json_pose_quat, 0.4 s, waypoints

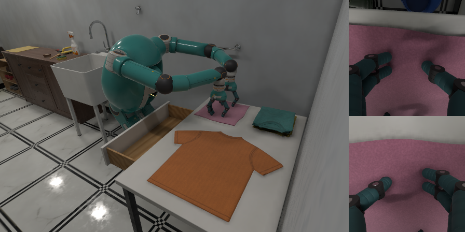R 575 -28 799, 0 -1 -100, -100 5 0, 45, tips 0 -32 145, 12 30 146, -12 31 146. L 589 115 799, 0 -1 -100, 100 -6 0, 44, tips 0 31 146, 12 -30 147, -12 -31 146. Base. Camera 927 -1049 1408, -46 73 -50, 86 50 -6
{"right": {"position": [0.575, -0.028, 0.799], "rotation": [0.004, 0.691, -0.723, 0.002], "gripper": 0.045, "thumb": [0.000, -0.032, 0.145], "index": [0.012, 0.030, 0.146], "middle": [-0.012, 0.031, 0.146]}, "left": {"position": [0.589, 0.115, 0.799], "rotation": [0.002, 0.728, 0.685, -0.001], "gripper": 0.044, "thumb": [0.000, 0.031, 0.146], "index": [0.012, -0.030, 0.147], "middle": [-0.012, -0.031, 0.146]}, "base": [0.000, 0.000, 0.000]}

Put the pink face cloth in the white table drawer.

{"right": {"position": [0.575, -0.029, 0.796], "rotation": [0.004, 0.690, -0.723, 0.003], "gripper": 0.032, "thumb": [0.000, -0.025, 0.145], "index": [0.012, 0.023, 0.146], "middle": [-0.012, 0.024, 0.146]}, "left": {"position": [0.590, 0.115, 0.796], "rotation": [0.006, 0.728, 0.685, 0.001], "gripper": 0.031, "thumb": [0.000, 0.024, 0.146], "index": [0.012, -0.024, 0.147], "middle": [-0.012, -0.024, 0.146]}}
